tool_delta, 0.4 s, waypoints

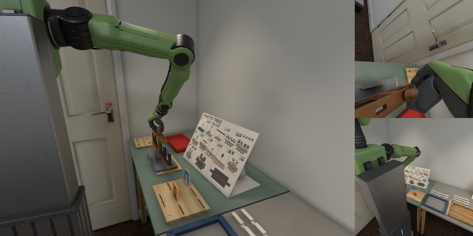R -113 353 999, 22 90 36, -85 0 53, 22, tips 15 28 124, 24 65 125, 6 66 125, -10 40 63. Base. Camera 558, -1 28 96, 100 3 0

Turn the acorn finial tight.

R499500499527500559485t502516495i498491497m499493497r500500495 B500500500
